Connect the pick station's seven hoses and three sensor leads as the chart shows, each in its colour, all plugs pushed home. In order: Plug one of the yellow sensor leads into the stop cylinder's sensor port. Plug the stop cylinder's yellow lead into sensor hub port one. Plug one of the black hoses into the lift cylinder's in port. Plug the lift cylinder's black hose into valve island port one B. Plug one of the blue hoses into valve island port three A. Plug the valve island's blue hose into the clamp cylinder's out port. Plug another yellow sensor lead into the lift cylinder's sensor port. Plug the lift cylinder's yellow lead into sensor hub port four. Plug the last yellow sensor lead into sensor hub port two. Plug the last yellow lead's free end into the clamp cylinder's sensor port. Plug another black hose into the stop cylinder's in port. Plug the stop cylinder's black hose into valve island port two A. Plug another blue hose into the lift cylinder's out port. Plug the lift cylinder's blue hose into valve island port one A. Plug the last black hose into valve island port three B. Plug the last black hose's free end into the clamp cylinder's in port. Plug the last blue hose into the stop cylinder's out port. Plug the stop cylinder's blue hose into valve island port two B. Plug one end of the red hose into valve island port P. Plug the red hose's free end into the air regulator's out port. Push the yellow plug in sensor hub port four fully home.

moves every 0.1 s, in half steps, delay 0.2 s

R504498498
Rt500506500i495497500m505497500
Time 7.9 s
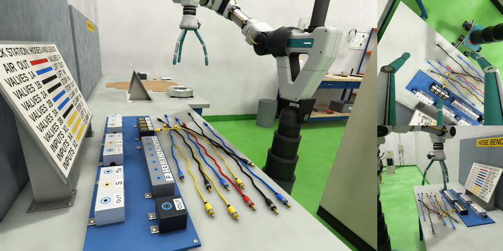C520 R499516513500600500544500410175t500404700i583548700m417548700e548438586

Rt500512500i490494500m510494500
Rt500511500i490494500m510494500
Rt500511500i491495500m509495500
Rt500511500i490495500m510495500
Rt500511500i491495500m509495500
Rt500511500i491495500m509495500
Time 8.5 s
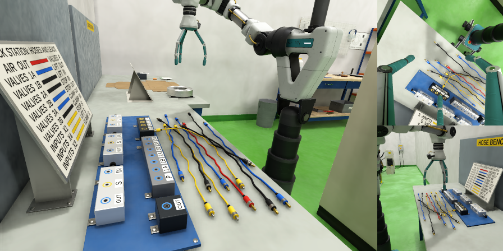C520 R499516512500600500544500410153t500417700i572541700m428541700e548438586

Rt500511500i491494500m509494500
Rt500511500i491494500m509494500
Rt500511500i490494500m510494500
Rt500511500i490495500m510495500
Rt500511500i490495500m510495500
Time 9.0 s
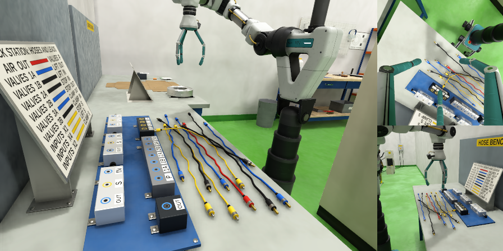C520 R499516512500600500544500410113t500438700i555531700m445531700e548438586

Rt500512500i490494500m510494500
Rt500512500i490494500m510494500
Rt500512500i490494500m510494500
Rt500512500i489494500m511494500
Rt500513500i489494500m511494500
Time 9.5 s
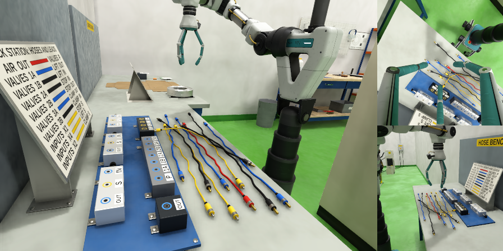C520 R499516512500600500544500410075t500458700i539522700m461522700e548438586

Rt500513500i489494500m511494500
Rt500511500i489493500m511493500
Ri495497500m505497500
Ri495497500m505497500
Rt500504498i494497498m506497498
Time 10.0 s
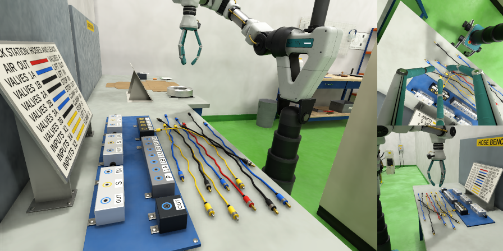C520 R499516512500600500544500410034t500479700i521512700m479512700e548438586

Rt500500499i497499500m503499500
Rt500499500
hold
hold
hold
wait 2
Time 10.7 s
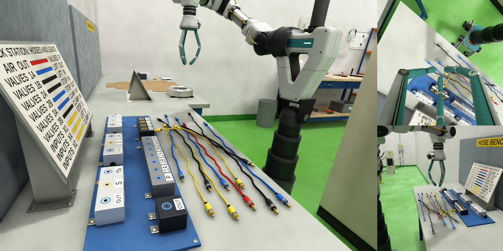C520 R499516512500600500544500410024t500482699i516510700m484510700e548438586

R504494498
hold
hold
R504496498
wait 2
R504498498 B501503499
B505512494
B510525488
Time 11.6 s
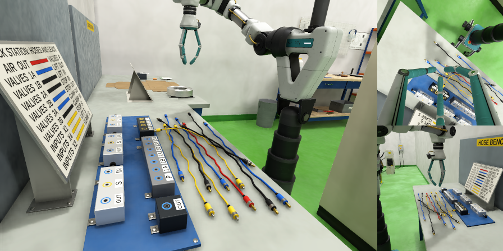C520 R499516512500600500544500410024t500482699i516510700m484510700e548438586

B515539483
B519549478
B523556475
B524559473
B524558473
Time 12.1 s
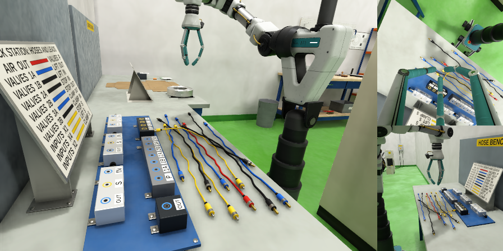C520 R503516501500600500539500408024t500482699i516510700m484510700e554436573

B523554475
B520546478
B515537482
B510525488
B505513494
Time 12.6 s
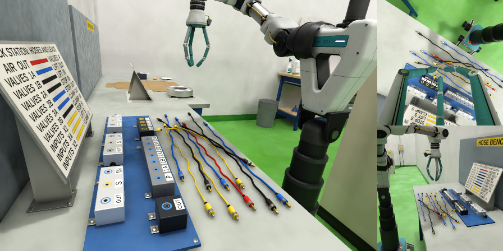C520 R507516480500600500530500405024t500482699i516510700m484510700e565438549

hold
hold
hold
hold
hold
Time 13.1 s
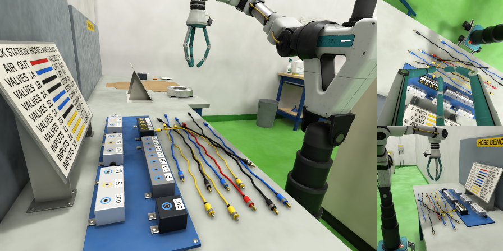C520 R507516479500600500529500404024t500482699i516510700m484510700e567439544

hold
hold
hold
hold
hold
